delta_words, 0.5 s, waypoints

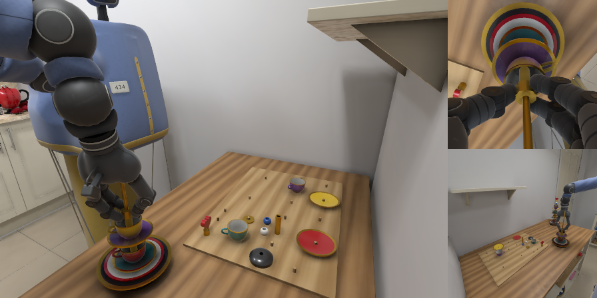R -215 306 452, -1 95 31, -100 -3 7, 13, tips 0 -17 176, 15 17 177, -15 18 177. Base. Camera 475, 0 35 94, 100 1 0

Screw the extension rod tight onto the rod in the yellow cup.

R left 2 down 1 cw 32 close 13t500518492i500487495m500485494 B500500500
